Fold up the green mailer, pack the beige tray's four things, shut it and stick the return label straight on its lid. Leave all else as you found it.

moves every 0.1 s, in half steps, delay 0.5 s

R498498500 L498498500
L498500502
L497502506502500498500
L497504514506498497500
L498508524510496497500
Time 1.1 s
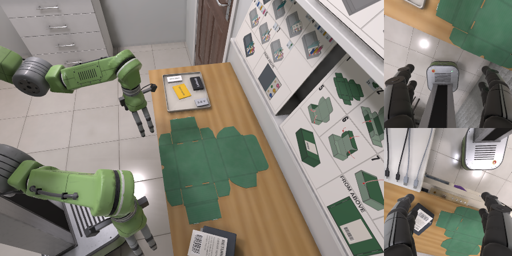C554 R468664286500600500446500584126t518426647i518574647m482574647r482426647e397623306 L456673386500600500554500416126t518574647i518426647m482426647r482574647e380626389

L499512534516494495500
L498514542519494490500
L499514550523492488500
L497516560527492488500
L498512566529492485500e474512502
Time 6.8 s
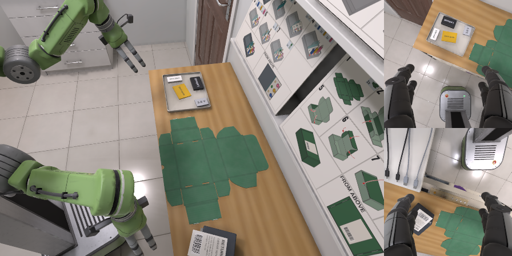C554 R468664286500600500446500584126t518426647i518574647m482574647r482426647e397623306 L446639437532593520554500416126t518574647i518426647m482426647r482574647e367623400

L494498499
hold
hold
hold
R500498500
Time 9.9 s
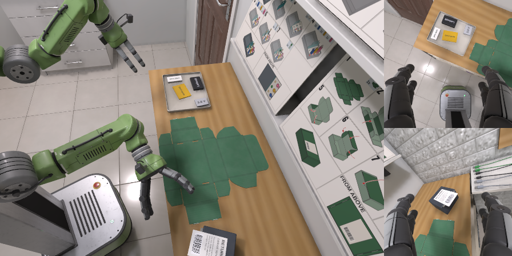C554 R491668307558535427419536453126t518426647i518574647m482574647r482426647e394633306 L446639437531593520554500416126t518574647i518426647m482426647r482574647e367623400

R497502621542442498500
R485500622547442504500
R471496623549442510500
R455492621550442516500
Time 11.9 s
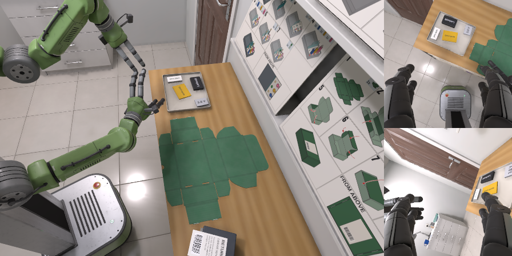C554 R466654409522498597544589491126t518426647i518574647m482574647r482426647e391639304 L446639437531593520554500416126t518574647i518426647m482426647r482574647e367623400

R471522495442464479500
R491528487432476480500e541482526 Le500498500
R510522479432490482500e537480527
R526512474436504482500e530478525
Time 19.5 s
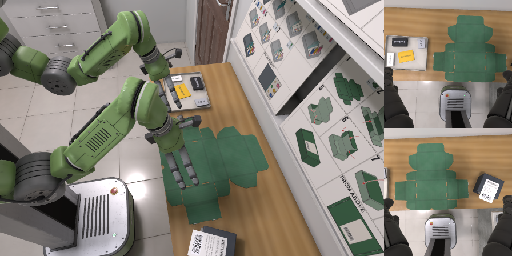C554 R501642330536593507519500402126t518399627i518602629m482602629r482398629e418626302 L488642394536593507519500402126t518601627i518398629m482398629r482602629e401626389

R497540499e503542501 L497540499e503542501
R497542499e503544501 L497542499e502544499
R498544501e500546500 L497544499e502544499
R498544501e500544500 L498544501e502544499
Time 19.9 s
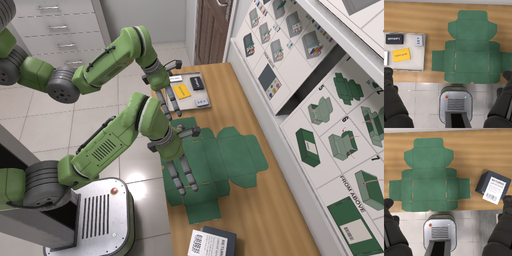C554 R501651330536593507519500402126t518399627i518602629m482602629r482398629e418636302 L488651394536593507519500402126t518601627i518398629m482398629r482602629e401636389

R497542499e502542499 L498542501e503542501
R497540499e503542501 L499538498e503542501
R497540499e503542501 L499540498e502542499
R498540501e503542501 L497540499e502542499
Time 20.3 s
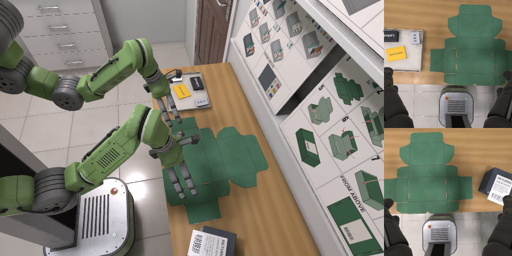C554 R501662330536593507519500402126t518399627i518602629m482602629r482398629e418645302 L488662394536593507519500402126t518601627i518398629m482398629r482602629e401645389

R498540501e503542501 L497540499e500542500
R499542498e502542499 L498542501e500542500
R499538498e502540499 L498540501e503540501
R497530499e504536503 L497530499e504536500
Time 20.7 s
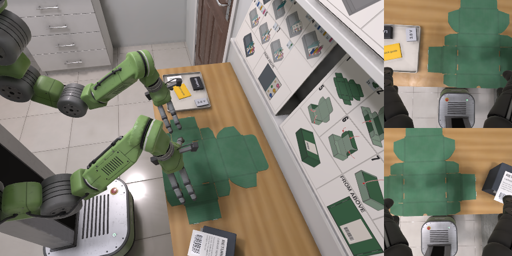C554 R501670330536593507519500402126t518399627i518602629m482602629r482398629e418655302 L488670394536593507519500402126t518601627i518398629m482398629r482602629e401655389

R498516501e505524502 L497516499e506526499
hold
R497500499
hold
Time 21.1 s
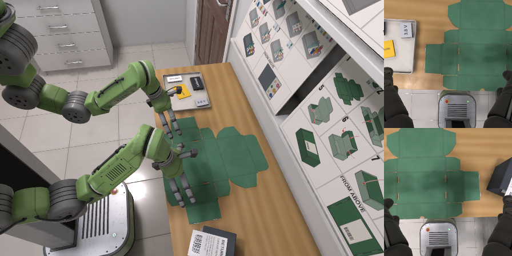C554 R501681330536593507519500402126t518399627i518602629m482602629r482398629e418664302 L488681394536593507519500402126t518601627i518398629m482398629r482602629e401664389

hold
hold
R512502487491476504500t500504503i500496502m500496502r500504502 L520496517475500490500t500497502i500504502m500504502r500496502
R524502477482450509500t500509508i500490506m500490506r500510506 L540488536449500479500t500491508i500510506m500510506r500490506
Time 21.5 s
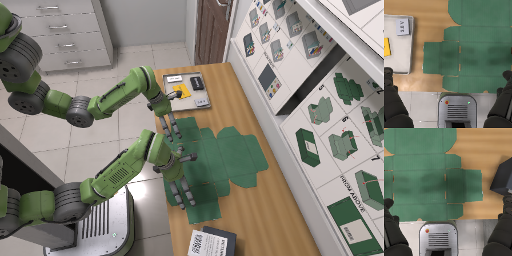C554 R501685330536593507519500402126t518399627i518602629m482602629r482398629e418669302 L488685394536593507519500402126t518601627i518398629m482398629r482602629e401669389

R529502472480442510500t500512510i500487508m500487508r500513508 L550484546438502475500t500488510i500513508m500513508r500487508
R529502472480440510500t500512509i500487508m500487508r500513508 L551482548434502475500t500488509i500513508m500513508r500487508
R528500470483440511500t500512509i500488508m500488508r500512508 L551482548432504476500t500487509i500512508m500512508r500488508
R528500470485440510500t500504503i500495504m500495504r500505504 L553480547431504479500t500489508i500512508m500512508r500488508
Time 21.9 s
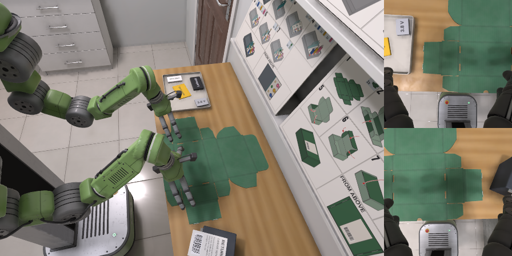C554 R501685330536593507519500402126t518399627i518602629m482602629r482398629e418669302 L488685394536593507519500402126t518601627i518398629m482398629r482602629e401669389

R528504470488440511500t500503502i500496503m500496503r500504503 L553486547431506483500t500491506i500511507m500511507r500489507
R528506470488438511500i500497502m500497502r500503502e528486497 L553498547432508485500t500491505i500511506m500511506r500489506e547492566
R526508471489438510500t500510505i500483507m500483507r500517507e529454492 L546524542439508486500t500491503i500512504m500512504r500488504e529502539
R524514472492438511500t500502501i500498501m500498501r500502501e531454491 L537546533450506489500t500493502i500511502m500511502r500489502
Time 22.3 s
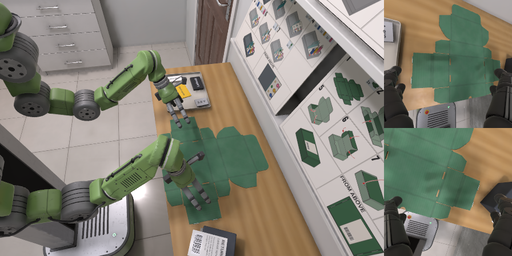C554 R506686326528596507552491415126t518409636i518592635m482592635r482408635e426665302 L497683400548584475516463408126t518592635i518408635m482408635r482592635e404669399

R521518476494440510500t500508503i500485505m500485505r500515505e533470495 L521550519472504494500t500494500i500511500m500511500r500489500
R518528478494440510500t500499500i500504499m500504499r500496499e534486496 L506548508t500496500i500511500m500511500r500489500
R513532482497444508500t500497499i500505498m500505498r500494498 L500528500499498498500t500495500i500511500m500511500r500489500e504498503
R509542487499454507500 L496510497t500491500i500512500m500512500r500488500
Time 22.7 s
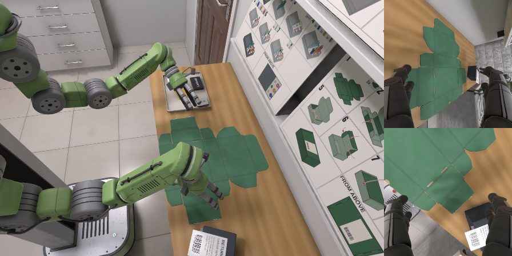C554 R512687319515599506588489453126t518417641i518583641m482583641r482417641e436661301 L510680410554550433504418443126t518577645i518423645m482423645r482577645e412666413

R505544493500474504500i500505498m500505498r500495498 Lt500490500i500511500m500511500r500489500
R501542497 Lt500490500i500511500m500511500r500489500
R499524498 Lt500491500i500512500m500512500r500488500
R497508499 Lt500491500i500511500m500511500r500489500
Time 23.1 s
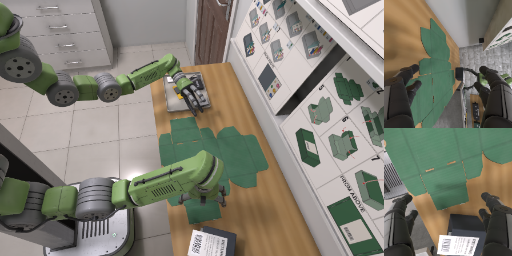C554 R517692314504600505600496498126t518424644i518572646m482572646r482428646e442653299 L516689415554530421498407463115t518568647i518438647m482438647r482562647e418667420

Lt500491500i500505500m500505500r500495500
Lt500491500i500504500m500504500r500496500
Lt500490500
R497500499 Lt500500499i500505500m500505500r500495500
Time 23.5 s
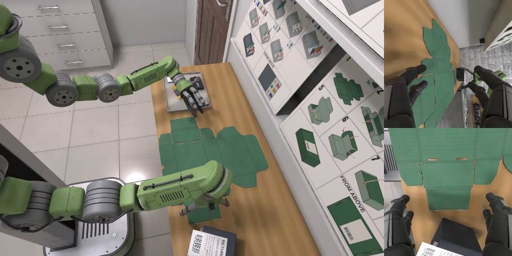C554 R519700312498600505598501520126t518419643i518580643m482580643r482419643e446656299 L516691415554530421498407464093t518559647i518449647m482449647r482551647e418666420

L499498498t500490499i500519497m500519497r500481497
Lt500497500i500501500m500501500r500499500
L499498498t500489499i500509498m500509498r500491498
Lt500501500i500490501m500490501r500510501
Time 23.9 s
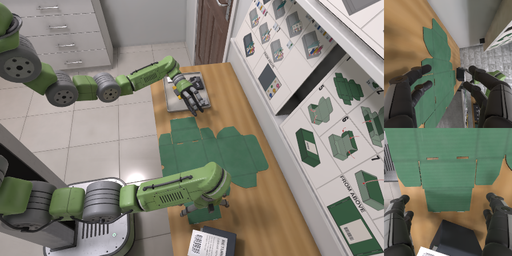C554 R519702312498600505598500520126t518419642i518581643m482581643r482419643e445657299 L516691415554530421498407464070t518546647i518460647m482460647r482540647e418666420

hold
Li500492501m500492501r500508501
E501500
E516500
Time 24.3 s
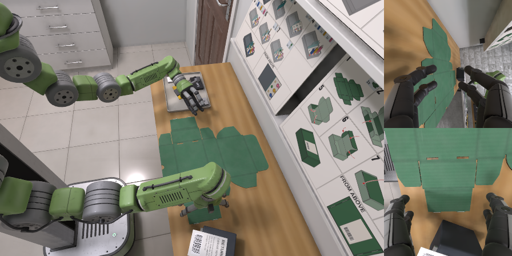C554 R519702312499600505598500520126t518419642i518581643m482581643r482419643e445657299 L516691415554530421498407464050t518537646i518472646m482472646r482528646e418666420

E545500
E579499
E604499
E614499
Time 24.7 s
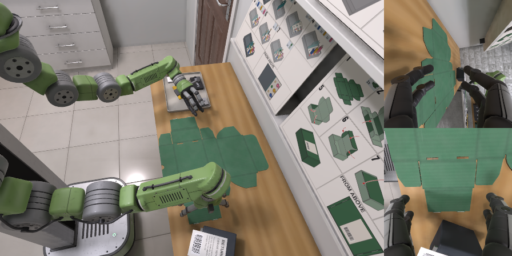C554 R519702312499600505598500520126t518419642i518581643m482581643r482419643e445657299 L516691415554530421498407464059t518538646i518463647m482463647r482537647e418666420

E604499
E575499
hold
hold
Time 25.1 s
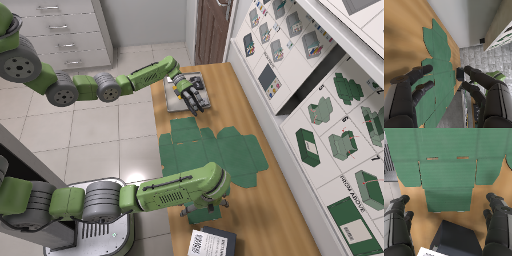C554 R519702312499600505598500520126t518419642i518581643m482581643r482419643e445657299 L516691415554530421498407464060t518538646i518462647m482462647r482538647e418666420

hold
hold
hold
hold
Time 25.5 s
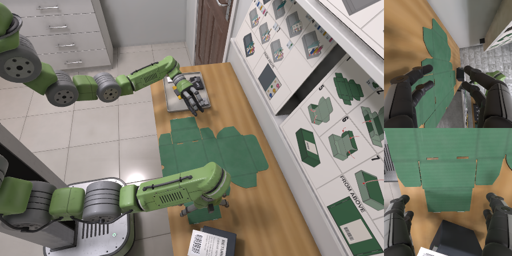C554 R519702312499600505598500520126t518419642i518581643m482581643r482419643e445657299 L516691415554530421498407464060t518538646i518462647m482462647r482538647e418666420

hold
R498524498
R501550496
R501556496
R499544496
R498524498
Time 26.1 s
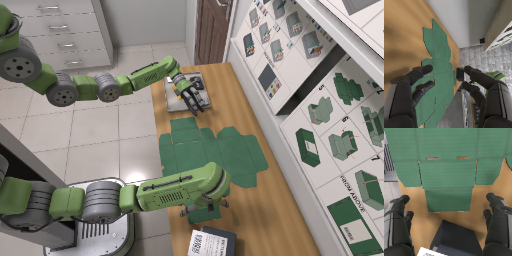C554 R519702312499600505598500520126t518419642i518581643m482581643r482419643e445657299 L516691415554530421498407464060t518538646i518462647m482462647r482538647e418666420

hold
R496502499
hold
Rt500504502i500496502m500495502r500505502
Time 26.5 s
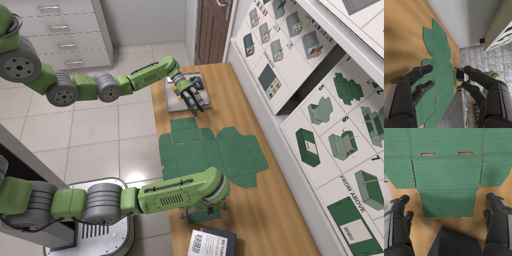C554 R519711312498600505598501520126t518419642i518581643m482581643r482419643e445661299 L516691415554530422498407464060t518538646i518462647m482462647r482538647e418666420

R498500500t500510504i500490504m500490504r500511504
Rt500513504i500487504m500487504r500514504
R498500498t500509502i500489502r500511503
R496500497r500509502
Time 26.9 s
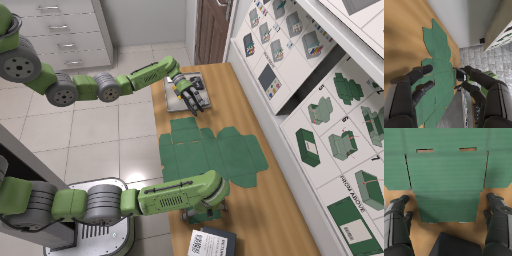C554 R519714311499600505598500520126t518419642i518581643m482582643r482419643e444662299 L516691415554530421498407464060t518538646i518462647m482462647r482538647e418666420

Ri500495500m500491501r500508501
R496502499t500492499i500495502m500492503r500507503
R486502499t500496500i500490503m500487504r500512504
R474504499500498500500
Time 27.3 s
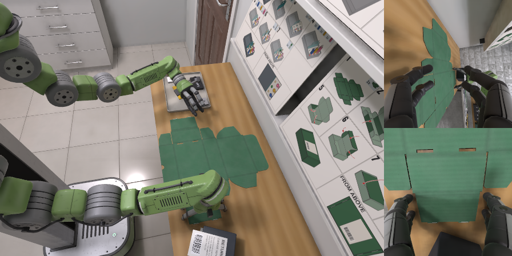C554 R519713311499600505598500520126t518427646i518574646m482576644r482424645e444662299 L516691415554530421498407464060t518538646i518462647m482462647r482538647e418666420

R464506499t500507503i500486501m500486502r500514502e470520498
R455508499r500512501e466524497
R451508499e462524497
R449508498502498502500i500492501
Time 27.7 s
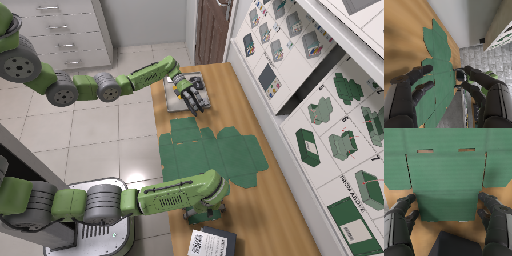C554 R519713311499600505598500519124t518427646i518567647m482569646r482431646e444662299 L516691415554530421498407464060t518538646i518462647m482462647r482538647e418666420

R451508499t500502501i500491501m500489501r500513502
R453508499t500503501i500489501m500489501r500514502
R460508498t500504501i500487502m500488502r500516502
R470508498502498502500t500505501i500485502m500488502r500517502
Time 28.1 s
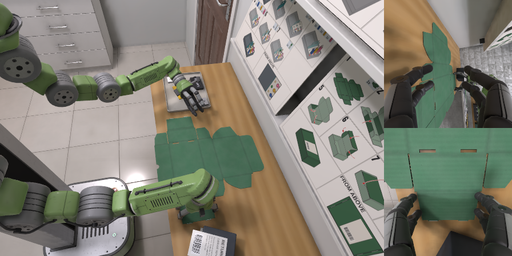C554 R513712311500600504598499520114t518431648i518561647m482563647r482436647e438665298 L516691415554530421498407464060t518538646i518462647m482462647r482538647e418666420

R482508498t500504501i500488502m500491502r500512502
Rt500499500i500495501m500494501r500506501
R492506498t500496499i500499500m500496501r500502501
R494498499t500495498i500502499m500498500r500500501
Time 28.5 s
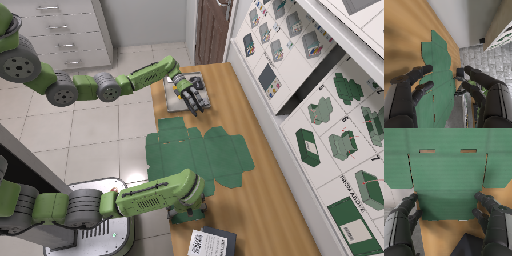C554 R504712311500600505598499521112t518433649i518560647m482559647r482437647e430668298 L516691415554530421498407464060t518538646i518462647m482462647r482538647e418666420

R494480499t500497498i500511498m500505499r500491499
R496462499t500503498i500512498m500507498r500490498
R498468500i500508499m500506499r500492499
Rr500498499
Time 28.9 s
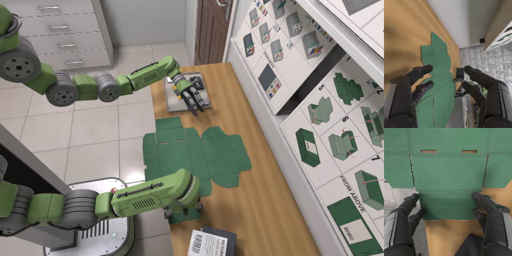C554 R500712311500600505598499521105t518434649i518555648m482560648r482443647e426669297 L516691415554530421498407464060t518538646i518462647m482462647r482538647e418666420

R498498498
Rr500501500
hold
hold
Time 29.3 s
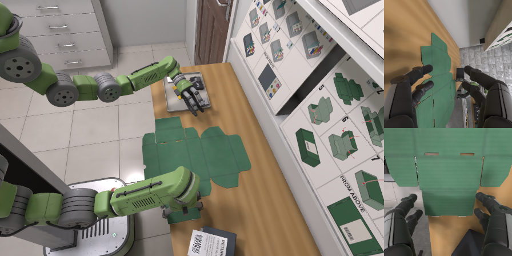C554 R500707311499600505598500522116t518433647i518564647m482564647r482436647e426666297 L516691415554530421498407464060t518538646i518462647m482462647r482538647e418666420

R489496516501500496500t500506500i500494500m500494500r500507500 L503516496
R479494537500500490500t500512500i500488500m500489500r500512500 L507532495
R472492551501502484500i500488500m500488500r500512500 L507534497500502500500
R467492563503502482500t500508500i500488500m500488500r500512500 L504526499
R461492572504500480500t500504500i500487500m500488500r500512500 L502514498
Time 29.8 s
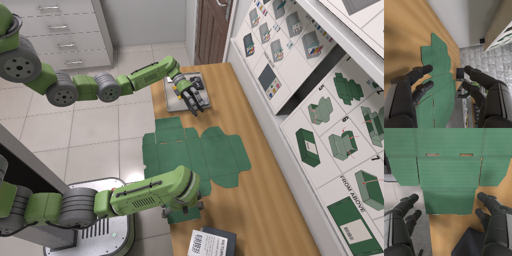C554 R500706311499600505598500522115t518435646i518565646m482566647r482435646e427665297 L516691415554530421498407464060t518538646i518462647m482462647r482538647e418666420

R456490577502502478500t500504500i500487500m500488500r500512500e451530509 L500504498e504496501
R456490577503502476500t500506500i500488500m500488500r500512500e475518505 Le502500500
R458490579505502476500t500508500i500488500m500488500r500512500e458522504 Le502500500
R458490579505502476500t500509500i500488500m500488500r500512500
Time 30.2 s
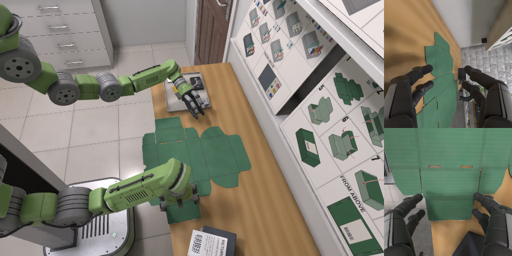C554 R496705318506600506598493521095t518445646i518555646m482556647r482445646e421667299 L517696414554529421498407464060t518538646i518462647m482462647r482538647e420666421

R456492577504500478500t500509500i500488500m500488500r500512500
R459492575504500478500t500510500i500488500m500488500r500512500
R459496573504502478500t500512500i500488500m500488500r500512500
R468508561504502480500t500512500i500494500m500489500r500506500
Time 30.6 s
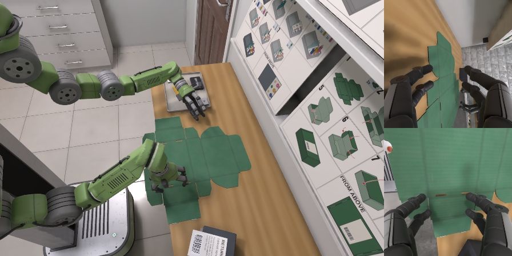C554 R488703335522597507595477520075t518450646i518541646m482543647r482458646e410673300 L518698414554530421498407464060t518538646i518462647m482462647r482538647e421665421

R475524542503500484500t500512500i500495500m500495500r500505500
R485532524502500488500t500512500i500497500m500496500r500504500
R493532507502500490500t500503499i500493498m500494498r500507498
R498526500t500510496i500480493m500480493r500520493
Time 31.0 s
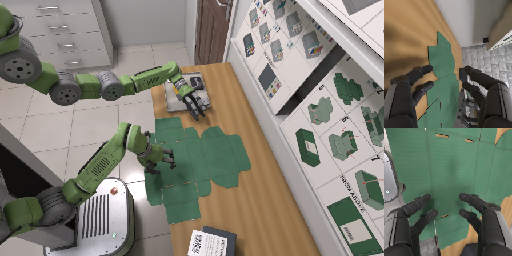C554 R480701352539592509590460518050t518462647i518528646m482529647r482472647e403676301 L518698414554530421498407464060t518538646i518462647m482462647r482538647e421665421

R498518498t500503500i500499500m500499500r500500501
R498516498t500509498i500492497m500492497r500508497
R498514498t500497502i500510503m500510503r500490503
R498508498t500498502i500507503
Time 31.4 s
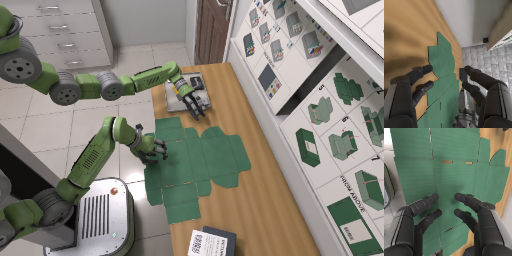C554 R475705362550586510585449516027t518477647i518520647m482520647r482480647e399679300 L518698414554530421498407464060t518538646i518462647m482462647r482538647e421665421

Rt500495503i500508503m500508503r500492503
Rt500494503
Rr500495502
R496506497t500493503r500495502
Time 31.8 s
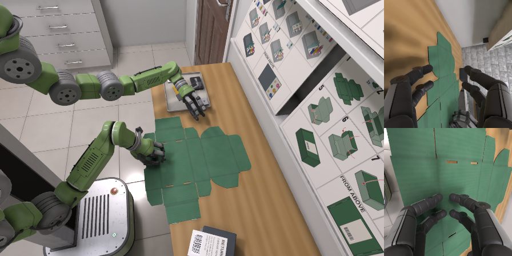C554 R475710363552585510583447516011t518483645i518510644m482510644r482490644e398681298 L518698414554530421498407464060t518538646i518462647m482462647r482538647e421665421

R493506496t500492503r500494502
R487506495
R485508495t500491503r500493502
R487508495t500491502
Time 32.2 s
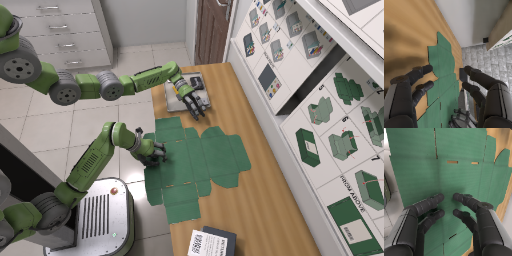C554 R475710363552585510583447516017t518486645i518518647m482518647r482485645e398681298 L518698414554530421498407464060t518538646i518462647m482462647r482538647e421665421

R491506496t500491502
R494502497r500498500
Rr500502499
Rr500503499
Rt500498500
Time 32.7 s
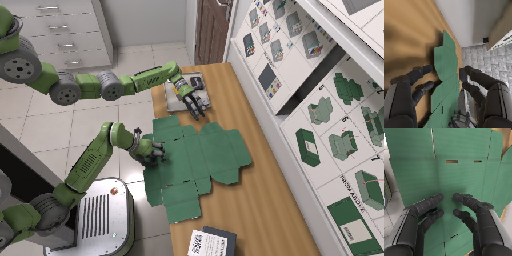C554 R473711362552585510583447516018t518484646i518518647m482518647r482483646e397681297 L518698414554530421498407464060t518538646i518462647m482462647r482538647e421665421

Rt500499500r500502500 L495496483500502498500
L489492463499506494500
Rt501500501 L485490444500510490500
L484488434500514488500
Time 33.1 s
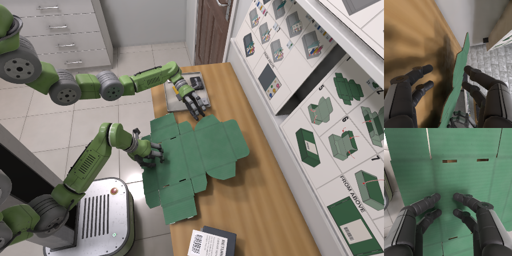C554 R472711362552585510583447516024t518479648i518518647m482518647r482479647e396681296 L518698414554530421498407464060t518538646i518462647m482462647r482538647e421665421

Rt500501500 L484488436498514487500
L485488444498510489500
R506492501500498498500 L490490455499506494500
R515480505501494496500 L497490465499504496500
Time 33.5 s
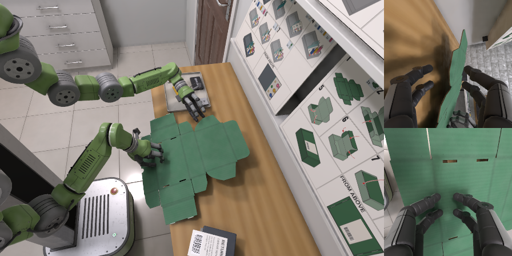C554 R472711362552585510584447516023t518479647i518518647m482518647r482482647e396681296 L517698411553529420495407464060t518538646i518462647m482462647r482538647e420667419

R518470510502494492500t500501500 L500494478
R518470512502496490500
R528478516502498490500
R541494518502500488500t500501500
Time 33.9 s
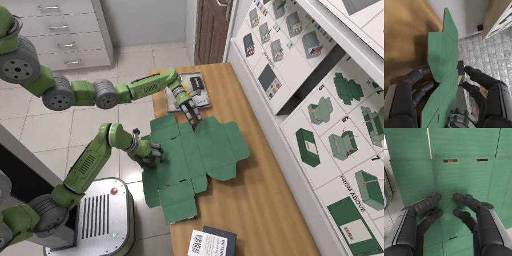C554 R472711362551585510584448516022t519481647i518518647m482518647r482482647e396681296 L514695397548524416485408465060t518538646i518462647m482462647r482538647e417670413

R536512513502500490500 L504510503501488504500
R515530505 L511524504504470509500
R500534498 L504522501505474497500
R496534497 L491508496506490479500
